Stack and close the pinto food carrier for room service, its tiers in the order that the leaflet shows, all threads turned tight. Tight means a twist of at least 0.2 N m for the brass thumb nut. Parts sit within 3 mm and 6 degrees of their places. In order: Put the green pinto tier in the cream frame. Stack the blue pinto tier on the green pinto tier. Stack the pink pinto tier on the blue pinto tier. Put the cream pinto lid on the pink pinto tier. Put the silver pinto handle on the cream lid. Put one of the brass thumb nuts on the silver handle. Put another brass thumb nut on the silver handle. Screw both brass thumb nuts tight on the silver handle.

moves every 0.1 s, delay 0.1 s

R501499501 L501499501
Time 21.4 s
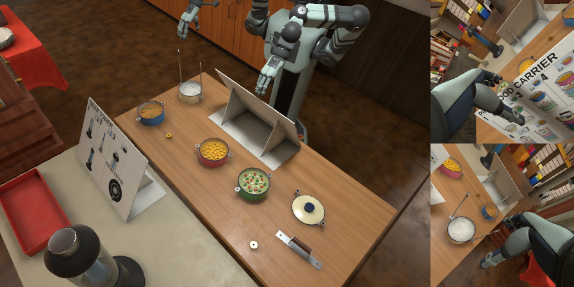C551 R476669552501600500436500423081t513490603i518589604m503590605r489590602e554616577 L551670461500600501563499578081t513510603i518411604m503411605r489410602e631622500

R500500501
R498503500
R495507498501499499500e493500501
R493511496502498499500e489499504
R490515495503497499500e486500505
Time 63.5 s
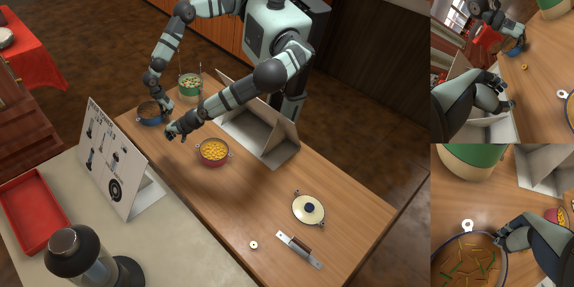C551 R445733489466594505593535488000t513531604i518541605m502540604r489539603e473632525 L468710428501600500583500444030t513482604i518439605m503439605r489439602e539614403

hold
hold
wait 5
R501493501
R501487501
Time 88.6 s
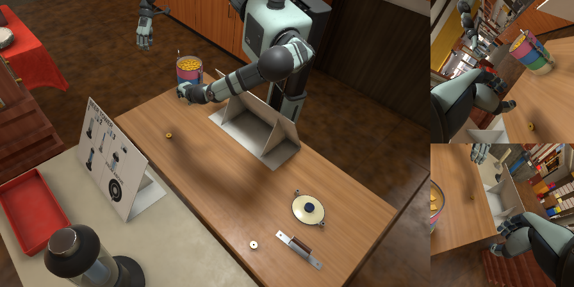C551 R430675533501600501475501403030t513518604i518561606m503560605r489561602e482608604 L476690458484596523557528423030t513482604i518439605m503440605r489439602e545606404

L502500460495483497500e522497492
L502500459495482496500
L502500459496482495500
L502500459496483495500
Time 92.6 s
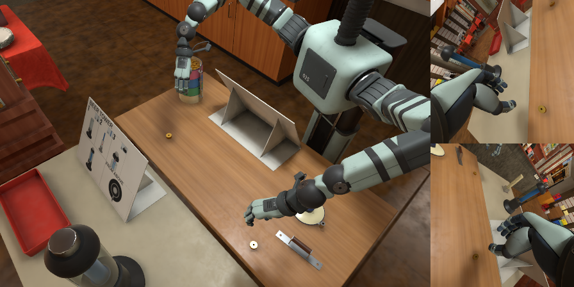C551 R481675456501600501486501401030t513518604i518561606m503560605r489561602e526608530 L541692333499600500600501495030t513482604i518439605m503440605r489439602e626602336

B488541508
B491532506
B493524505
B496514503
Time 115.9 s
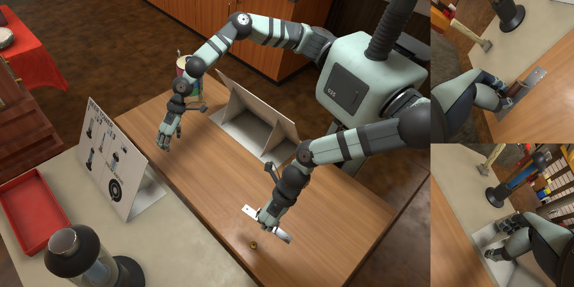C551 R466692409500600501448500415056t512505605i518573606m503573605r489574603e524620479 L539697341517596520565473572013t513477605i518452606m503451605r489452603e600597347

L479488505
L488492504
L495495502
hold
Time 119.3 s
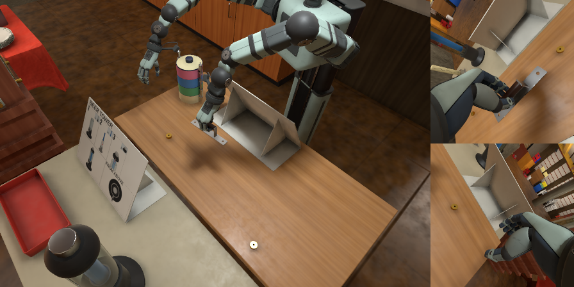C551 R433692506500600501444500417056t512505605i518573606m503573605r489574603e493620577 L494692438518597519568474569013t513477604i518451606m503451605r489452602e559598445

B492443496
B493447496
B493451497
B494456497
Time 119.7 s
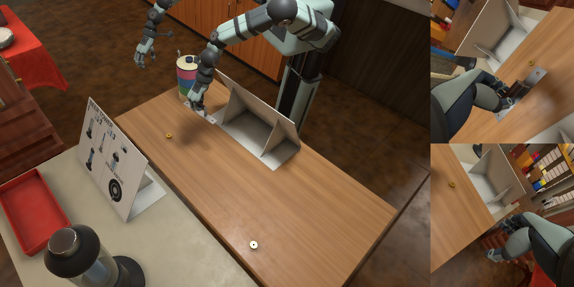C551 R425692532500600501443500418056t512505605i518573606m503573605r489574603e486620601 L485692463518597518569474568013t513477604i518451606m503451605r489452602e551598469

B495461497
B496468498
B496473498
B497480499
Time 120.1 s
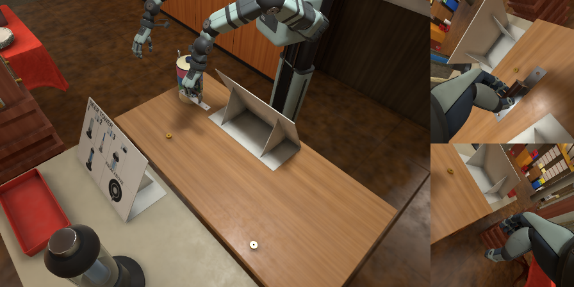C551 R420692549500600501443500418056t512505605i518573606m503573605r489574603e482620616 L480692480518597518569474568013t513477604i518451606m503451605r489452602e546598484

B499487499
B500493500
hold
hold
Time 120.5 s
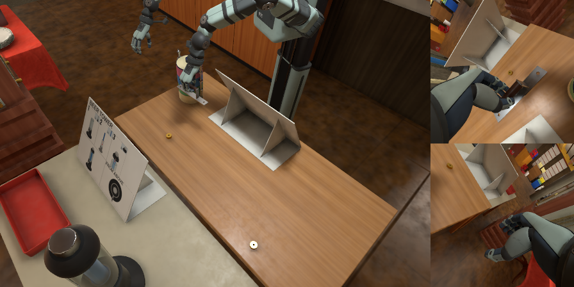C551 R419692554500600501442500418056t512505605i518573606m503573605r489574603e481620620 L478692485518597518569474568013t513477604i518451606m503451605r489452602e544598487

hold
hold
hold
hold
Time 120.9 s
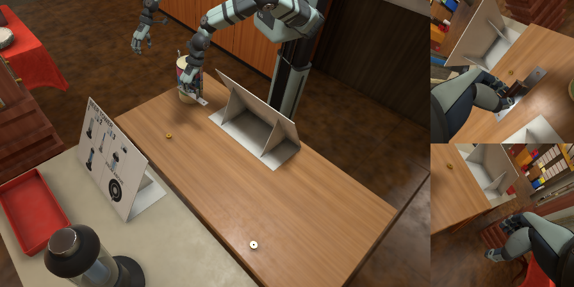C551 R419692553500600501443500418056t512505605i518573606m503573605r489574603e481620620 L478692484518597518569474567013t513477604i518451606m503451605r489452602e544598487

hold
hold
L502492502
L501483506
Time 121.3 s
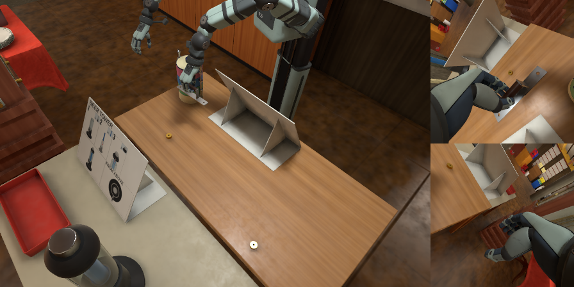C551 R419692553500600501442500418056t512505605i518573606m503573605r489574603e481620620 L478691485518597518569474567013t513477604i518451606m503451605r489452602e545597488

L500471515
L500465524
L498465534500500501500
L497471541
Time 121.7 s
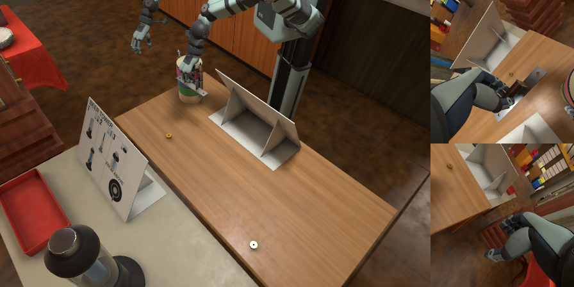C551 R419692554500600501443500418056t512505605i518573606m503573605r489574603e481620620 L478679492517597518569475567013t513477604i518451606m503451605r489452602e547590494

L497477545
L497481546500501500500
L497482547
L497483546
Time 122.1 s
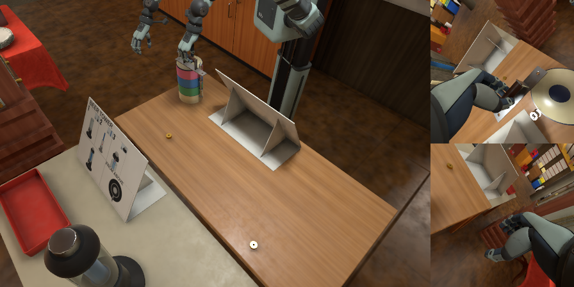C551 R419692554500600501443500418056t512505605i518573606m503573605r489574603e481620620 L475669515517597518570475567013t513477604i518451606m503451605r489452602e546585507

L498489539501500501500
L499497531
L500504517
L500508504
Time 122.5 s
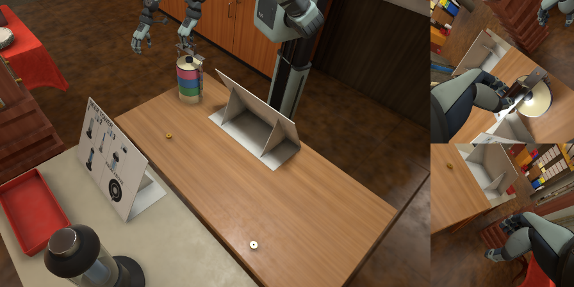C551 R419692554500600501443500418056t512505605i518573606m503573605r489574603e481620620 L474666529516597519570475567013t513477604i518451606m503451605r489452602e544585515

L501505499
hold
hold
L502499500
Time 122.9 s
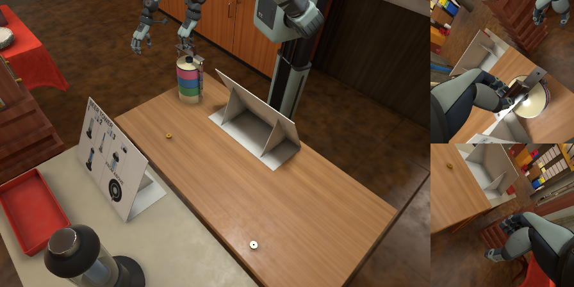C551 R419692554500600501443500418056t512505605i518573606m503573605r489574603e481620620 L474668529516597519570475567013t513477604i518451606m503451605r489452602e544586515

hold
hold
hold
hold
hold
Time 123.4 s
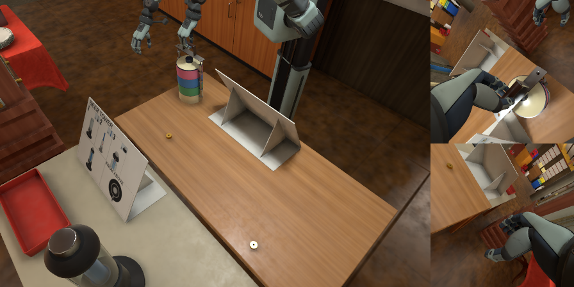C551 R419692554500600501443500418056t512505605i518573606m503573605r489574603e481620620 L474669529516597519570475567013t513477604i518451606m503451605r489452602e544586515

L502498499
hold
L502499499
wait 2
L501501499
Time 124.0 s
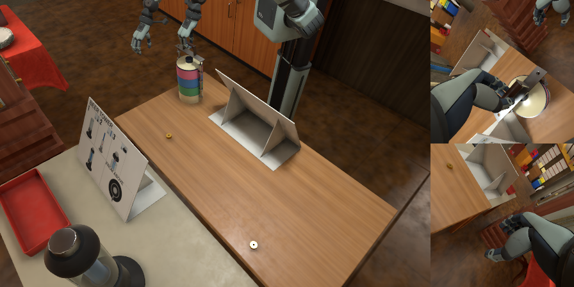C551 R419692554500600501443500418056t512505605i518573606m503573605r489574603e481620620 L474669529516597519570475567013t513477604i518451606m503451605r489452602e544586515

L501504499500500501500
L501505500
L501505500499499501500
L501506499t499482494m501503498
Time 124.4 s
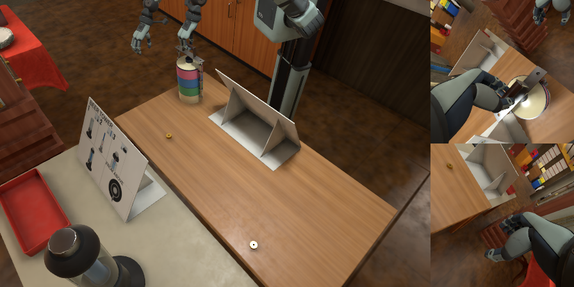C551 R419692554500600501442500418056t512505605i518573606m503573605r489574603e481620620 L474671529515597519570476567013t513477604i518451606m503451605r489452602e543587515

L502506499
L502505499
L502504499
L501504500
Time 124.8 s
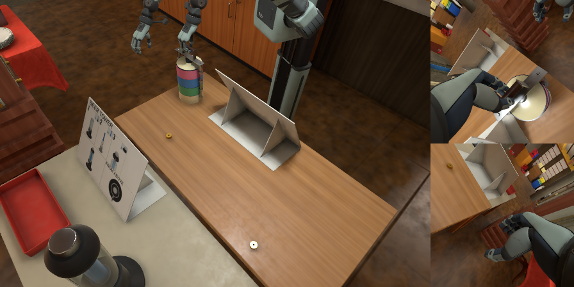C551 R419692554500600501442500418056t512505605i518573606m503573605r489574603e481620620 L474674529515597518570477567013t512477604i518451606m504451605r489452602e542588515

L501503500
hold
L502500499
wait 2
Lt500491498i500506498m500501500r500502499
Lt500499500i500501500m500500501r500500501
Lt500501500i500499500m500499500r500499500
Lr500499500
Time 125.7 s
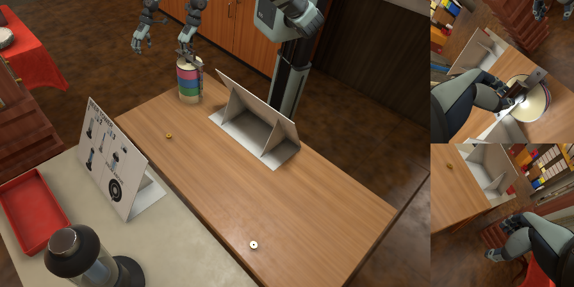C551 R419692554500600501443500418056t512505605i518573606m503573605r489574603e481620620 L474675529515597518570477567016t513479605i518450606m504450605r489451603e541589515

Lt500500499i500499499m500499499r500499499
Lt500501500i500499500m500498500r500498500
Lt500504500i500494500m500494500r500495500
Lt500508500i500489500m500491501r500489500
Lt500509500i500487499m500489500
Lt500507500i500490499m500490500r500489500
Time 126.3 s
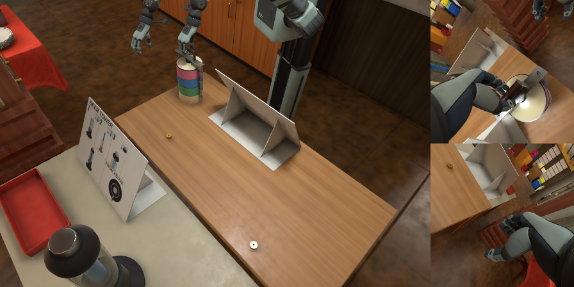C551 R419692554500600501443500418056t512505605i518573606m503573605r489574603e481620620 L474675529515597518570477567029t513484605i518442606m504443605r489443602e541589515

Lt500503500
Lt500499500
hold
hold
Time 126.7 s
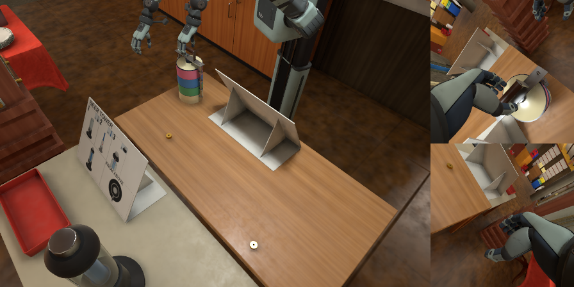C551 R419692554500600501442500418056t512505605i518573606m503573605r489574603e481620620 L474675529515597518570477567040t513487605i518435605m504434605r489435602e541589515

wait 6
L502495499
L503487498
L508487487500500501500
L516494468499500502500
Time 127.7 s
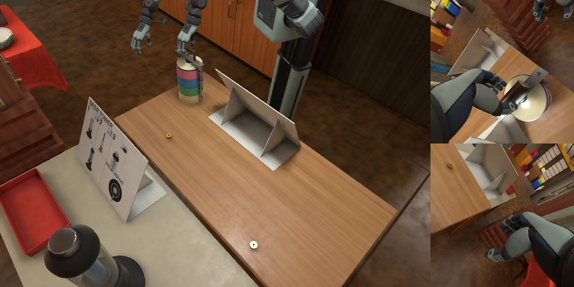C551 R419692554500600501443500418056t512505605i518573606m503573605r489574603e481620620 L474672528515597518570477567040t513487605i518435605m504434605r489435602e544586513

L522501454498500502500e515494465
L524506451498500502500
L524508450497500502500
L523508452497500502500
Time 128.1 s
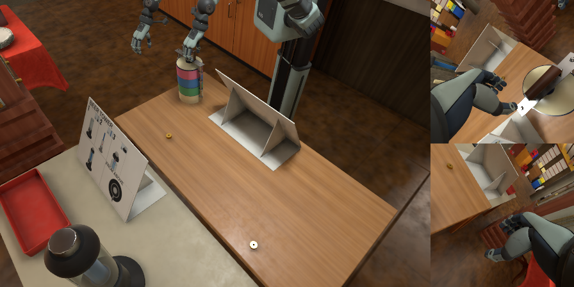C551 R419692553500600501443500418056t512505605i518573606m503573605r489574603e481620620 L483673508511598515571481568040t513487605i518435605m504434605r489435602e552584497

L523507452497500502500
L524507452498500502500
L524507451498500503500
L523508450497500503500
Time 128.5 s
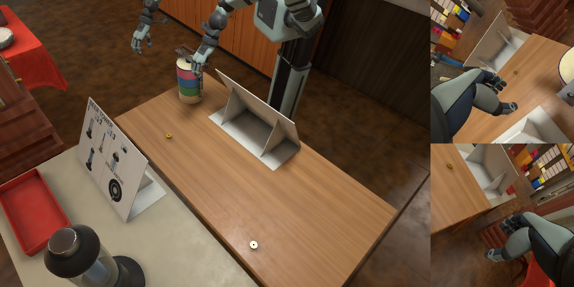C551 R419692554500600501443500418056t512505605i518573606m503573605r489574603e481620620 L493677483507599511572487569040t513487605i518434605m504434605r489435602e562584483

L523508451497499502500e524511470
L523507452497499502500
L523507452497500502500
L523507451497500502500
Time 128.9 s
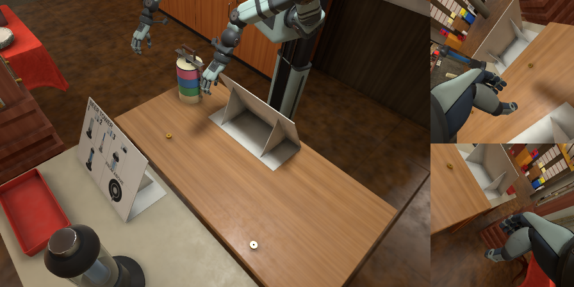C551 R419692553500600501443500418056t512505605i518573606m503573605r489574603e481620620 L502680464505600507571492570040t513487605i518434605m504434605r489435602e575589470

L522509453497500503500
L522515453497500503500
L520519458497500502500
L516522467498500502500
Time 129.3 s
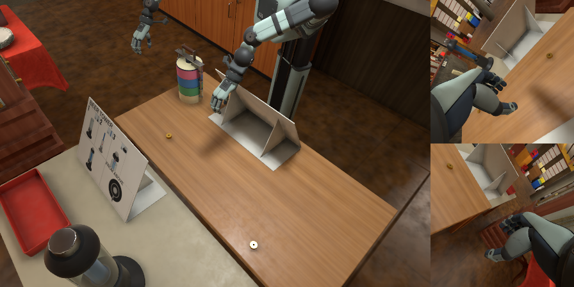C551 R419692553500600501442500418056t512505605i518573606m503573605r489574603e481620620 L511686442501600503572497570040t513487605i518434605m504434605r489435602e586596461

L512520476498500502500
L508515486
L504508494499500501500
L502502499
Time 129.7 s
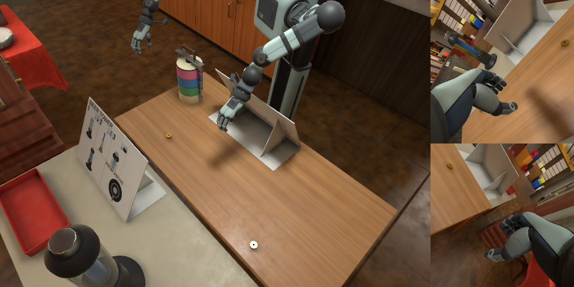C551 R419692553500600501443500418056t512505605i518573606m503573605r489574603e481620620 L515695433499600501572500570040t513487605i518434605m504434605r489435602e589601457

hold
hold
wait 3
L499499503
hold
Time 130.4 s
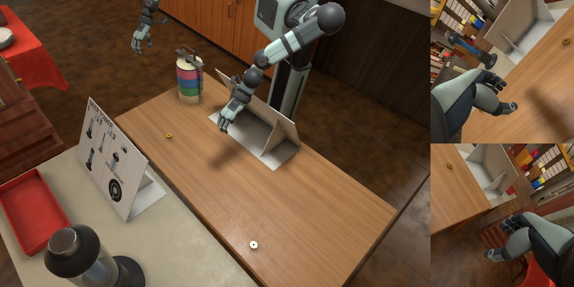C551 R419692553500600501442500418056t512505605i518573606m503573605r489574603e481620620 L515695432499600501572500570040t513487605i518434605m504434605r489435602e588601457

hold
L501498502
hold
L501499501
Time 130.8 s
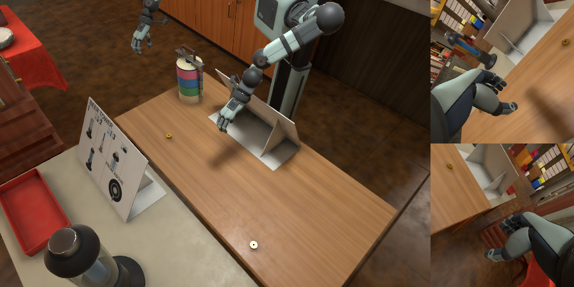C551 R419692553500600501443500418056t512505605i518573606m503573605r489574603e481620620 L515695433499600501572500570040t513487605i518434605m504434605r489435602e588601458

B503504501
B509513502
B517523503
B524533505
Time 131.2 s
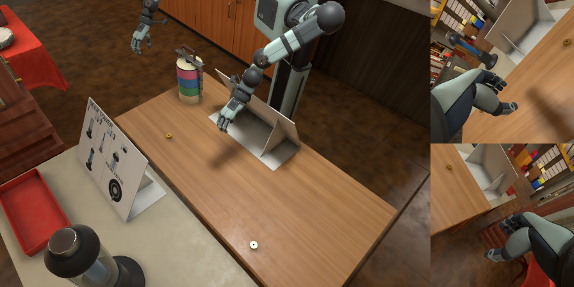C551 R418692550499600500443500418056t512505605i518573606m503573605r489574603e479620613 L515694430499600500572501570040t513487605i518434605m504434605r489435602e587601451

B530541507
B534547508
B535550508
B533547507
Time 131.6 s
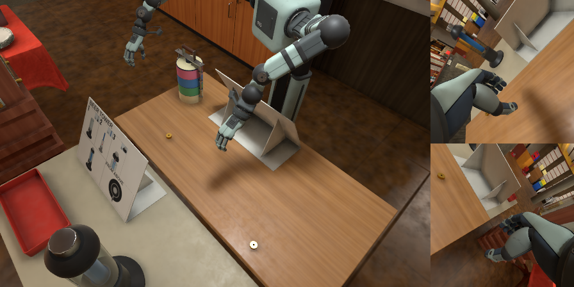C551 R414693521500600501445501417056t512505605i518573606m503573605r489574603e474620586 L513695404499600501570500571040t513487605i518434605m504434605r489435602e586601427

B532544507
B528538507
B521530505
B514519503
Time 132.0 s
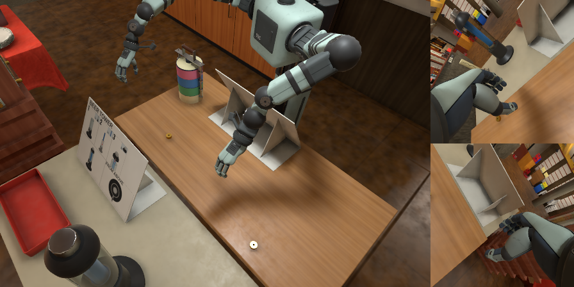C551 R411692495500600501446501416056t512505605i518573606m503573605r489574603e470620564 L513695380499600501569500573040t513487605i518434605m504434605r489435602e585601406

B506508501
hold
hold
hold
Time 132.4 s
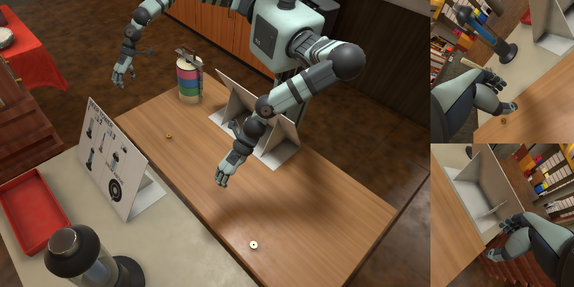C551 R411692492499600501447500415056t512505605i518573606m503573605r489574603e469620562 L513694376499600501568500573040t513487605i518434605m504434605r489435602e585601404

hold
hold
hold
hold
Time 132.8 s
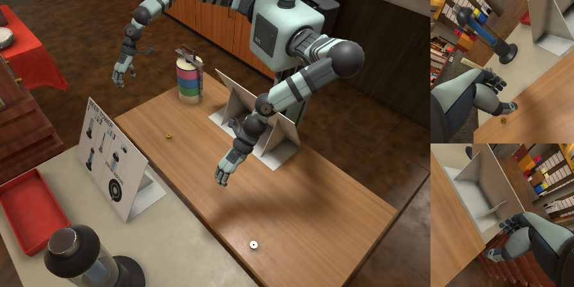C551 R411692491500600501447501415056t512505605i518573606m503573605r489574603e469620561 L513695375499600501568500573040t513487605i518434605m504434605r489435602e584601404

hold
hold
R501500501
R501504500e500506497 L500504500e497505500
